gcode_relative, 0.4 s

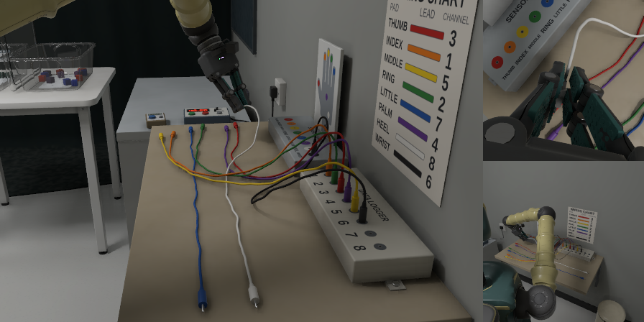R 882 33 903, 23 -48 -85, -96 4 -28, 10. Base. Camera 241 -920 1219, 52 76 -38, 83 -56 0

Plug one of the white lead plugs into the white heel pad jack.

G91 G1 X10.9 Y-57.0 Z7.0 A-15.0 B-2.2 C6.9 S0.3
